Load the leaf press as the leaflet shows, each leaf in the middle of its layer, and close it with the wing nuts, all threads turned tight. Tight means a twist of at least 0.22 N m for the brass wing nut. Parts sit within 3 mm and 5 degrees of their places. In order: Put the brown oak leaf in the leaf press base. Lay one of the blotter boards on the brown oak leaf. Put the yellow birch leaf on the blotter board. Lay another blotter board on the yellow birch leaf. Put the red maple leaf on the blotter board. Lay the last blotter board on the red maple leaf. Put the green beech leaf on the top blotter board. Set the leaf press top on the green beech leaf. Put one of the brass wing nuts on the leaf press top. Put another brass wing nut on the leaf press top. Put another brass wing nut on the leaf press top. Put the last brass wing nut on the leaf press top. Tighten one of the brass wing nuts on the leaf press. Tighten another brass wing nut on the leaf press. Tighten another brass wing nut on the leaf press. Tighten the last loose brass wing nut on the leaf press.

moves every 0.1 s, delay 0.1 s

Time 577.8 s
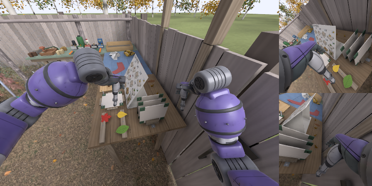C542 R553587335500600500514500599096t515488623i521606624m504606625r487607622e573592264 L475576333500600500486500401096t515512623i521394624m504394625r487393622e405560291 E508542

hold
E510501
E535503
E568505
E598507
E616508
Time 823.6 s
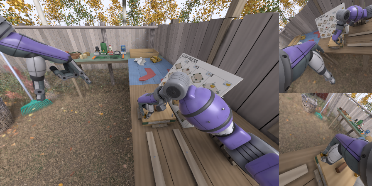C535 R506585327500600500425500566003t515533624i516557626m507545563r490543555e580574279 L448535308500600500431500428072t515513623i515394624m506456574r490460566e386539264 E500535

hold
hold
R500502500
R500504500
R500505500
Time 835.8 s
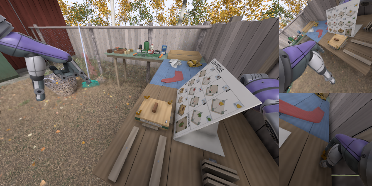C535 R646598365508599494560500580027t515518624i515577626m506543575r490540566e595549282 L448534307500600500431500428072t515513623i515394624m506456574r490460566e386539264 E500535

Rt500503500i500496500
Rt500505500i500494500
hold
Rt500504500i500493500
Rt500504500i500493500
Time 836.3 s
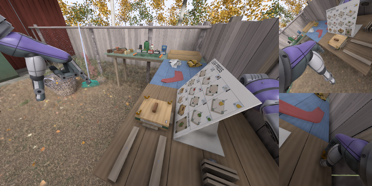C535 R646598365509599494560500580021t515522624i515573626m506543575r490540566e595549282 L448534307500600500431500428072t515513623i515394624m506456574r490460566e386539264 E500535

Rt500504500i500493500
Rt500504500i501492499
Rt500504500i501492499
Rt500504500i501493500
Rt500504500i501495500
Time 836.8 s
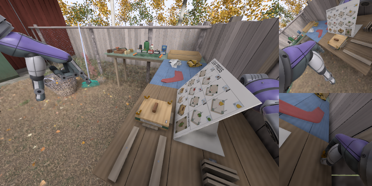C535 R646598365509599494560500580011t515527624i515563625m507543575r490540566e595549282 L448534308500600500431500428072t515513623i515394624m506456574r490460566e386539264 E500535

Rt500505500i501495500
R500502500t500504500i501493500
Rt500505500
Rt500502500i500496499
Rt500506498i501493497m500500498r500500499
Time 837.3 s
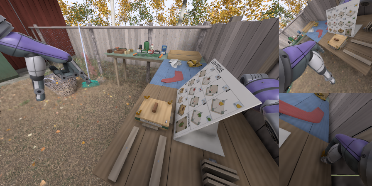C535 R647598366509599494560499580005t515532625i516559627m506543575r490540566e595549282 L448534308500600500431500428072t515513623i515394624m506456574r490460566e386539264 E500535

Rt501509497i502490496m500500497r500500497
Rm500500497
Rt501510498i502489497m500500497r500500497
Rm500500497r500500497
Rm500500497
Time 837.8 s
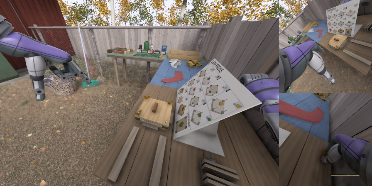C535 R647598366509599494560499580003t515533625i516558626m507543571r490540562e595549282 L448534308500600500431500428072t515513623i515394624m506456574r490460566e386539264 E500535

Rt501509497m500500497r500501497
R500501500
R499494500m500500497r500501497
R497485500
R490481499500495501500m500500497r500501498
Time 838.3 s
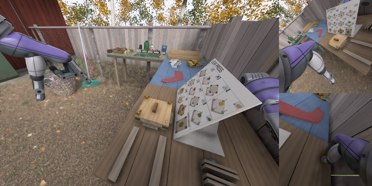C535 R646597365509599494560500580003t515532624i516557626m507544567r490541558e595549282 L448534307500600500431500428072t515513623i515394624m506456574r490460566e386539264 E500535

R482482498501490503500
R474488497502485504500
R470492497502483504500m500501499r500501499
R468495496501482504500
R468495497501482504500
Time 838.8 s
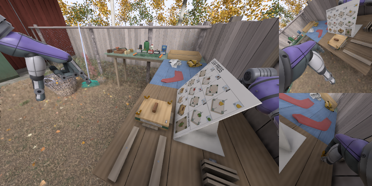C535 R634589364505600498541500591004t515532624i516557626m507544564r490543556e601555274 L448534307500600500431500428072t515513623i515394624m506456574r490460566e386539264 E500535

R472495497501484504500
R476496498501487504500
R486498499501493502500
hold
hold
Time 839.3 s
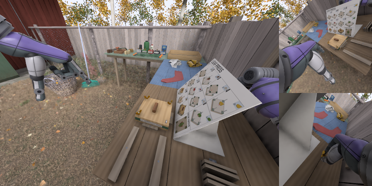C535 R622588363501600500520500598004t515532624i516557626m507545563r490543555e603560270 L448534307500600500431500428072t515513623i515394624m506456574r490460566e386539264 E500535

R500500500500500501500
hold
hold
B500502498
B501506494
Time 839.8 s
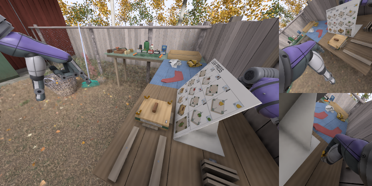C535 R622588363500600500520500598004t515532624i516557626m507545563r490543555e603560270 L448534307500600500431500428072t515513623i515394624m506456574r490460566e386539264 E500535

R500499500 B501511490
B502515485
B502519481
Rt502510498i501490497 B503523478
B503526475
